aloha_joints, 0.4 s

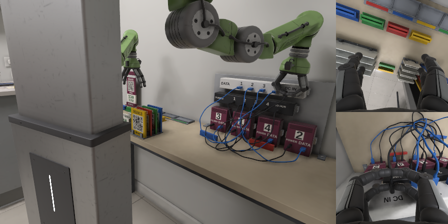R joints 35 4 62 45 132 142 19, 495 -448 231, 8 9 -99, 29 95 11, 0, tips 19 -7 129, 18 4 128, -18 11 130, -18 -12 130. L joints 17 41 -18 97 75 -165 149, 559 341 209, 2 1 -100, 1 -100 -1, 126, tips 18 74 147, 18 -74 147, -18 -74 147, -18 74 147. Torso joints 801. Base. Camera -404 -408 367, 85 45 -26, 47 -88 2
[0.291, 0.722, -0.319, 1.686, 1.306, -2.876, 2.601, 1.00, 0.018, 0.074, 0.147, 0.018, -0.074, 0.147, -0.018, -0.074, 0.147, -0.018, 0.074, 0.147, 0.606, 0.074, 1.085, 0.779, 2.299, 2.483, 0.338, 0.00, 0.019, -0.007, 0.129, 0.018, 0.004, 0.128, -0.018, 0.011, 0.130, -0.018, -0.012, 0.130, 0.801, 0.000, 0.000, 0.000]

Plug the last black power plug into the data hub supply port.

[0.293, 0.718, -0.321, 1.697, 1.320, -2.889, 2.612, 1.00, 0.018, 0.074, 0.147, 0.018, -0.074, 0.147, -0.018, -0.074, 0.147, -0.018, 0.074, 0.147, 0.604, 0.046, 1.142, 0.772, 2.258, 2.521, 0.305, 0.16, 0.019, -0.018, 0.131, 0.018, 0.018, 0.131, -0.018, 0.017, 0.131, -0.018, -0.018, 0.131, 0.801, 0.000, 0.000, 0.000]
